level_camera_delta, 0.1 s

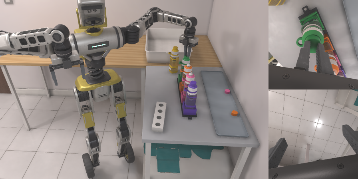R -294 538 842, 0 100 0, 92 0 40, 110. L 334 678 1342, 1 100 0, 71 -1 -70, 14. Base. Camera 903, -1 58 81, 100 2 0

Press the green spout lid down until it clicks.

R503499500500500500500 L501515501501500501500 B500500500
